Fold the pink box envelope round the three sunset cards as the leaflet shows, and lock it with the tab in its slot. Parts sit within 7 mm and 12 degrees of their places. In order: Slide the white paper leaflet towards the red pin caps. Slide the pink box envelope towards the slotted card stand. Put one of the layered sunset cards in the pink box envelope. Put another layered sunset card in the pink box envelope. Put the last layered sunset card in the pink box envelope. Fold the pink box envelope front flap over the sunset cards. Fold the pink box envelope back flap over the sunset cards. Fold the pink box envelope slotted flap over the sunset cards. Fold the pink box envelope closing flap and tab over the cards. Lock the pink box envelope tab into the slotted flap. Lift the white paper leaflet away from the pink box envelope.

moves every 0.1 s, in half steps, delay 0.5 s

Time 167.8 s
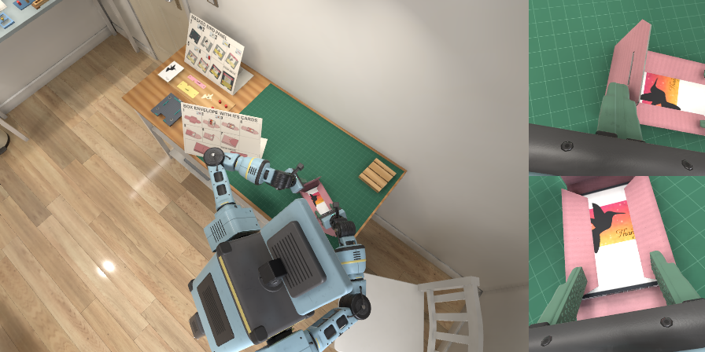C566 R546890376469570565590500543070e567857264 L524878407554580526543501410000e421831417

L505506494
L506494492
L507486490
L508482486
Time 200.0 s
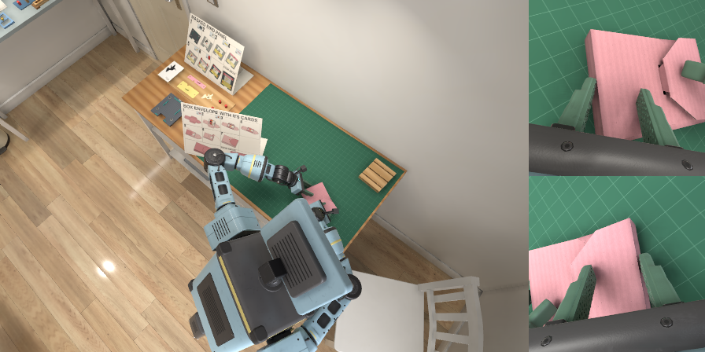C566 R550888375539582542541525412049e558846281 L533889399570570487508475403045e420832417

R501508503491500496500
R501512503492500498500
R501514503
hold
R502516501
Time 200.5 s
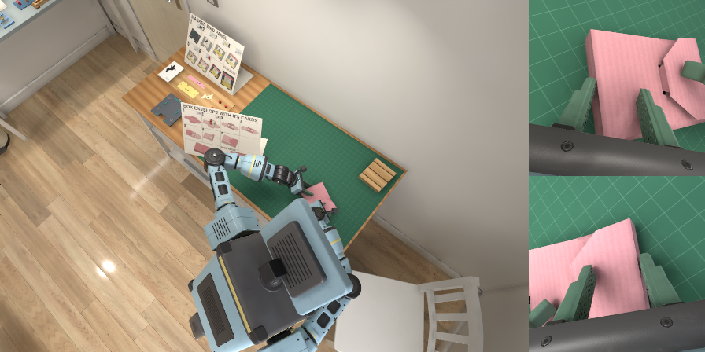C566 R550888375540582539542522412049e557845283 L533889399570570488508475403045e420832417

hold
hold
hold
hold
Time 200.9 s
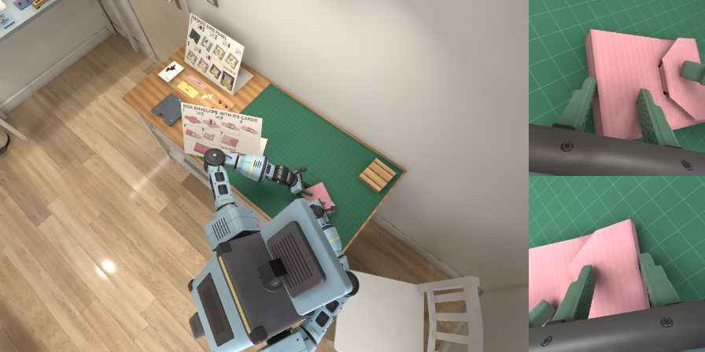C566 R550888375542583537542519411049e556844284 L533889399570570488508476403045e420832417

hold
hold
R503512499499500502500
R503508497503500503500
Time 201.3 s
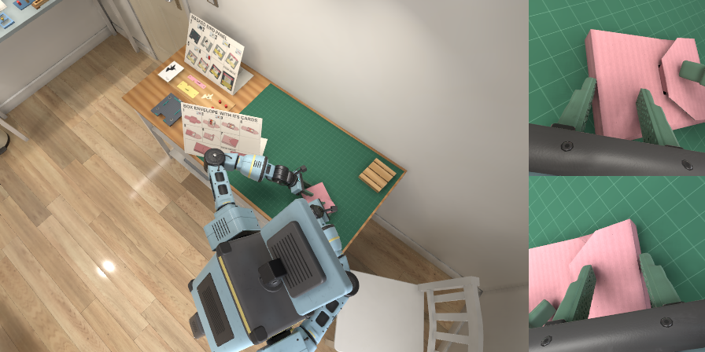C566 R550888376542583538542519411049e556844284 L533889399570570488508475403045e420832417

R503506497503500503500
R503502499505500504500
R502502501507500503500
R503500499507500503500
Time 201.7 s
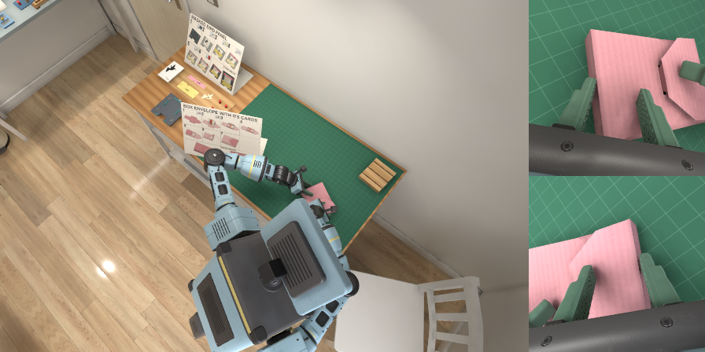C566 R550888376541583538542520411049e556845283 L533889399570570488508475403045e420832417

hold
R502500501502500501500
hold
hold
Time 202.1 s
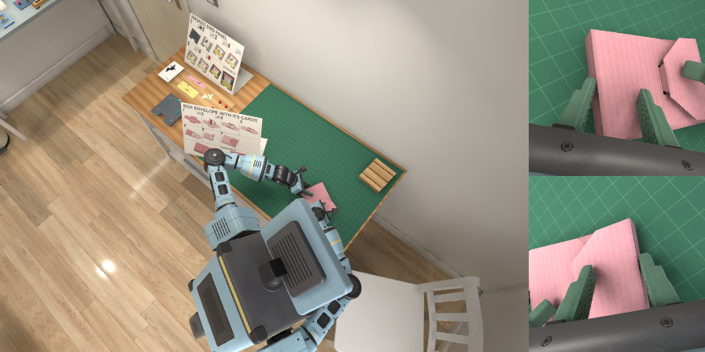C566 R550888375539582543541526413049e558846281 L533889399570570487507475403045e420832417

R499502502495500497500
R499504502491500496500
hold
R502502501
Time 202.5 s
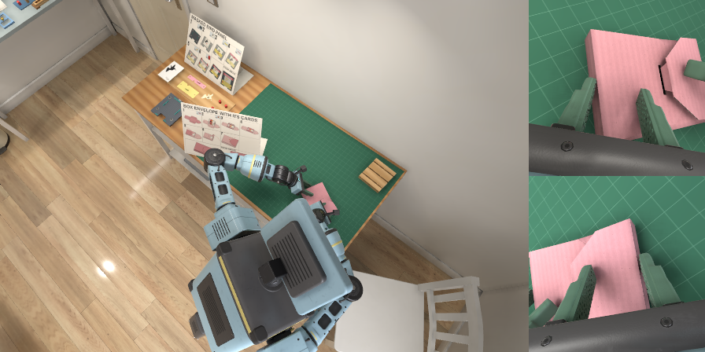C566 R550888375538581544541528413049e559847279 L533889399570570487507475403045e420832417

R502502501497500501500
hold
R501500503500500500500
hold
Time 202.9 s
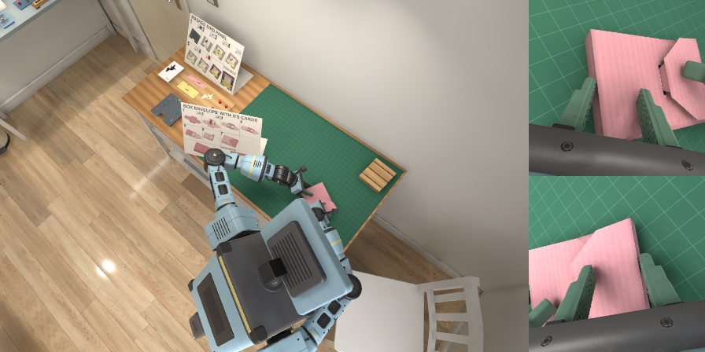C566 R550888375540582541541524412049e558846281 L533889399570570487507475403045e420832417

R502504501496500498500
R501506503493500497500
R501506503493500497500
R501504503495500497500
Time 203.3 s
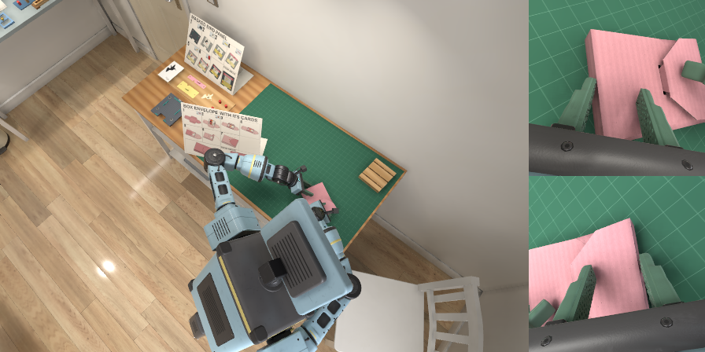C566 R550888375539583540541523412049e558846281 L533889399570570487507475403045e420832417

R501506503496500498500
R501508503
R502506501498500499500
hold
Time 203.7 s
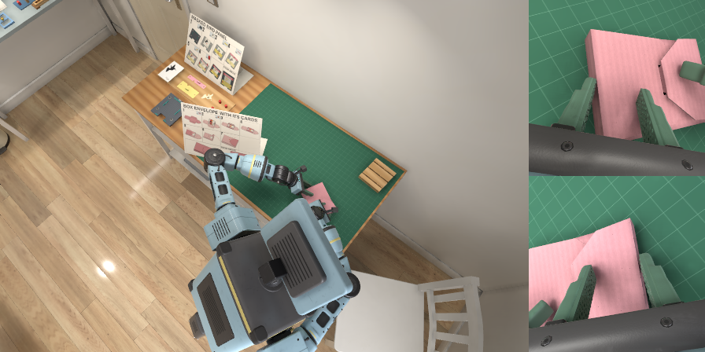C566 R550889375541583538542520411049e556845283 L533889399570570487507475403045e420832417

hold
R503490497 L497514501
R505472494 L497512501
R505462489501494498500 L497508501
R507464485499486497504 L497506501
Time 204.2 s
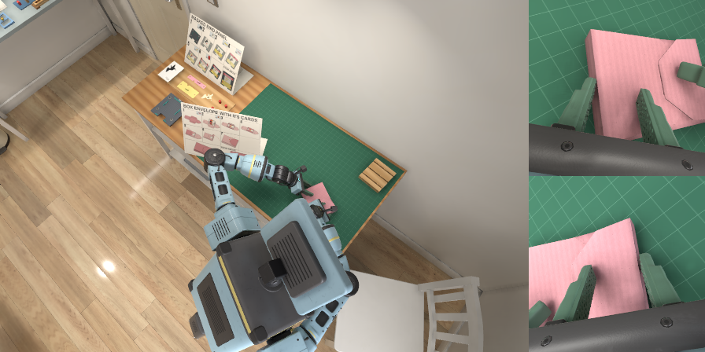C566 R550889375542583536542518411049e555845284 L533889399570570487507475403045e420832417

R511462481500476496500 L497504501
R511460476501468494505 L499502502
R512460470502466492500
R512460470502466492500 L500502500
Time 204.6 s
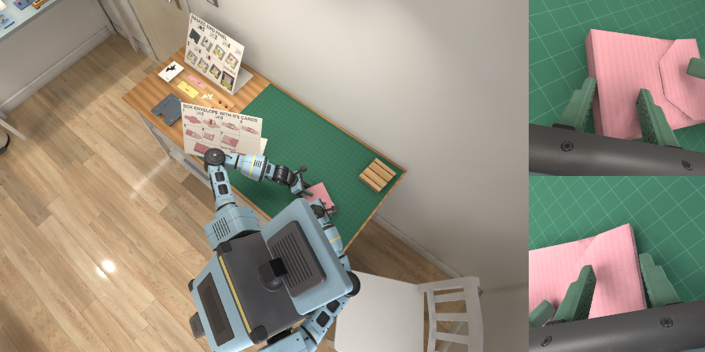C566 R551884374542583537544518412049e558842282 L533889399569571487508475403045e420832417

R512464468502466492500 L502502496
R513466466502466492504 L503502493
R517468457501468494500e537478438 L507502485
R522468446501470494500 L510502478
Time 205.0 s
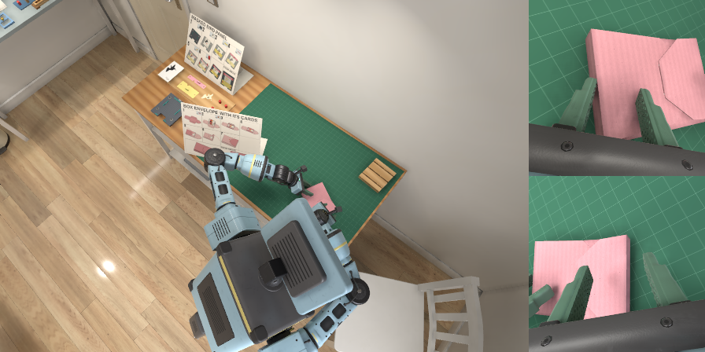C566 R553875368537581546563515424056e566838274 L533888399569572488508476403044e421832417

R528470429500476496500 L513502471e518516504
R532476416499482497500 L514502465
R535482408501484498500 L515502463
R536484407501486498500 L516502461
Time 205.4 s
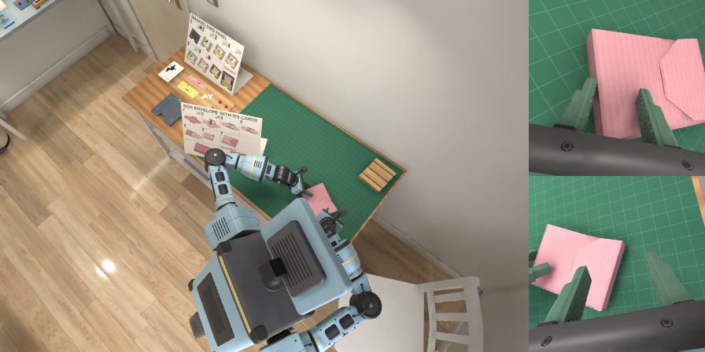C566 R556867361528578556581512442060e574834261 L534888398569572488508476403044e421834417

R537486405499486497500 L518502462
R537486405499486497500e505492383 L518502462
R536488407501484498500e495492386 L518502462
R536486407502484496500e486494386 L518504462
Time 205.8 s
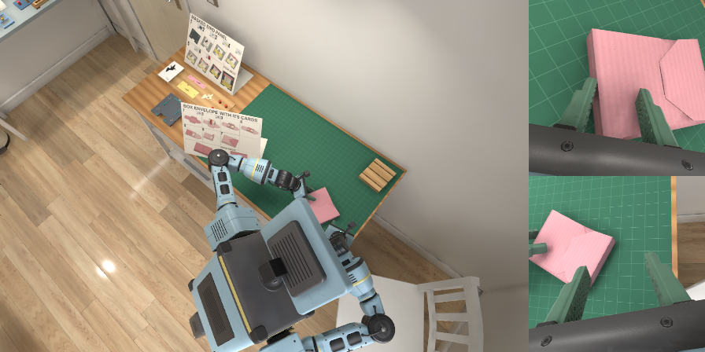C566 R563861343522577560589510456060e582832240 L537888391568572488507476403043e425838418

R536486407499486497500 L518504462
R536484407499486497500 L516504461
R536488407499486497500 L516504461
R535486408501484498500 L518504462
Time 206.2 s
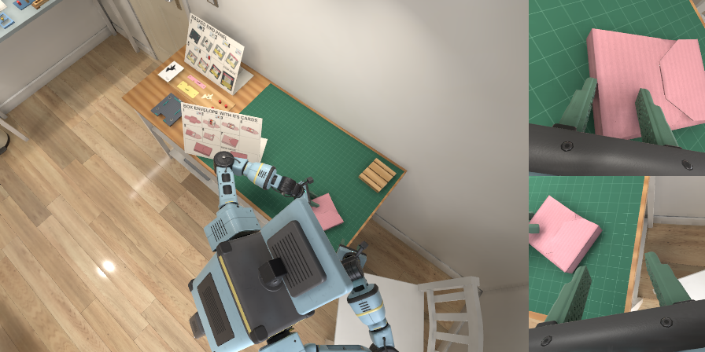C566 R571858322516576563594507467060e583831215 L540888383569572488507476403043e431845418

R538484407502484496500 L518504462
R538486407500486496500e447488414 L517504464
R536486407499486497500 L512504468
R536486407499484497500 L512504475
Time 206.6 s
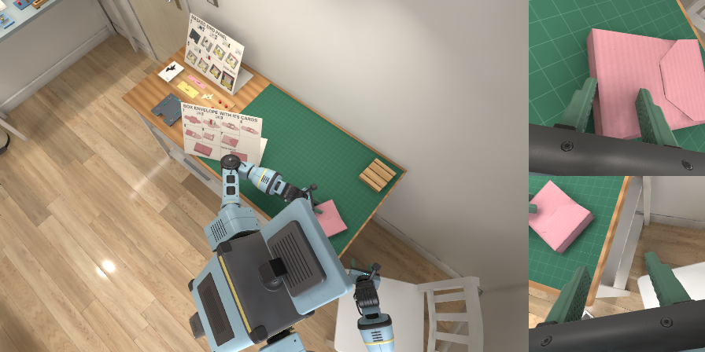C566 R579855301511575565597505477060e577831191 L544888374569572488508476403043e438852417

R535488408499484497500 L507504485
R532486416502486496500
R524490438501490498500
R516494461499494497500
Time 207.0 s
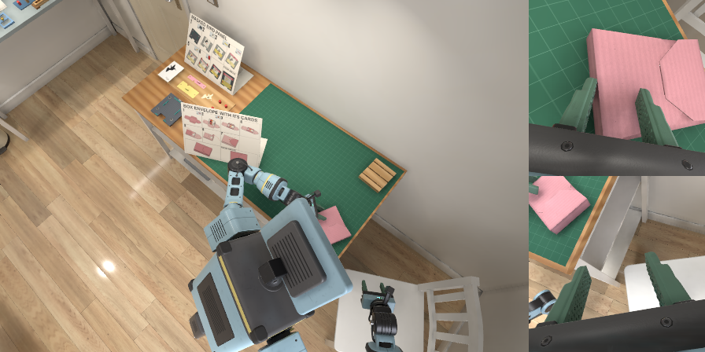C566 R587851280506575566599502489060e565829171 L548888367569572488507476403043e445858415

R508498482
hold
hold
L498486504
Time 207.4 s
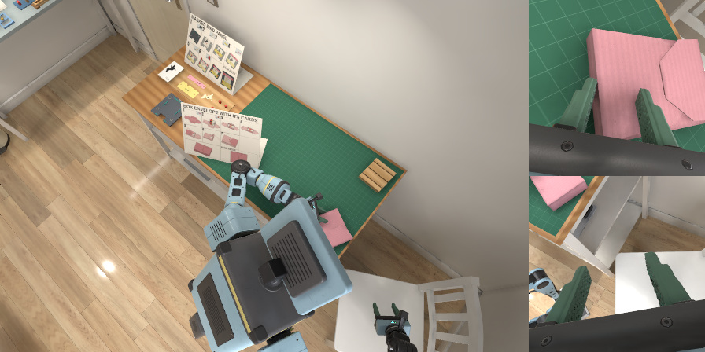C566 R594848262501574567600500499060e556828161 L548888365569572488508476403043e447859415

R500502500 L494468508
L486452516498502499500
L477444522497502501503
L465434532497504503500
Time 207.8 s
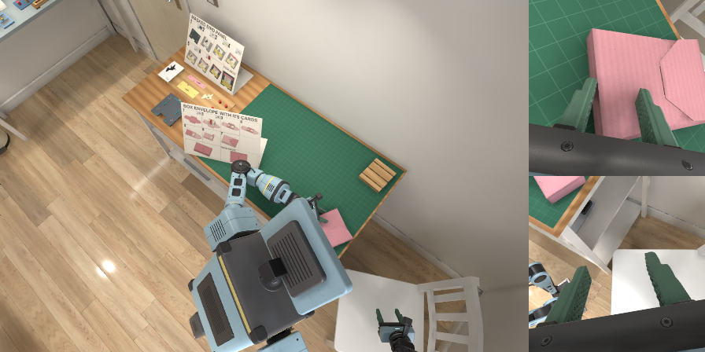C566 R595848260500574567600499500060e555828160 L548888365569572488507476403043e447859415

L458424538495506502500
L456418539496506500500
L453418540496506500503
L452422542495506502500
